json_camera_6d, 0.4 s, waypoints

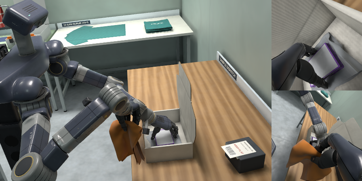R -36 131 1032, 12 83 54, 19 -56 81, 0, tips 17 35 125, 21 51 126, 8 50 126, -13 47 121, -28 49 110. L 136 223 1339, 9 71 69, -99 11 1, 96, tips 15 9 124, 21 -102 125, 4 -103 125, -13 -103 122, -28 -102 103. Base. Camera 860, -10 -88 -47
{"right": {"position": [-0.036, 0.131, 1.032], "rotation": [-0.974, -0.005, 0.225, 0.190, -0.556, 0.809], "gripper": 0.000, "thumb": [0.017, 0.035, 0.125], "index": [0.021, 0.051, 0.126], "middle": [0.008, 0.050, 0.126], "ring": [-0.013, 0.047, 0.121], "little": [-0.028, 0.049, 0.110]}, "left": {"position": [0.136, 0.223, 1.339], "rotation": [0.074, 0.691, -0.719, -0.994, 0.113, 0.007], "gripper": 0.096, "thumb": [0.015, 0.009, 0.124], "index": [0.021, -0.102, 0.125], "middle": [0.004, -0.103, 0.125], "ring": [-0.013, -0.103, 0.122], "little": [-0.028, -0.102, 0.103]}, "base": [0.000, 0.000, 0.000]}

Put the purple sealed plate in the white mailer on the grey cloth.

{"right": {"position": [-0.035, 0.130, 1.033], "rotation": [-0.972, -0.009, 0.233, 0.198, -0.558, 0.806], "gripper": 0.000, "thumb": [0.020, 0.073, 0.107], "index": [0.019, 0.028, 0.115], "middle": [0.005, 0.038, 0.119], "ring": [-0.013, 0.047, 0.122], "little": [-0.028, 0.049, 0.110]}, "left": {"position": [0.135, 0.209, 1.332], "rotation": [0.066, 0.691, -0.719, -0.994, 0.112, 0.016], "gripper": 0.096, "thumb": [0.015, 0.009, 0.124], "index": [0.021, -0.103, 0.125], "middle": [0.004, -0.103, 0.125], "ring": [-0.013, -0.103, 0.122], "little": [-0.028, -0.103, 0.103]}, "base": [0.000, 0.000, 0.000]}
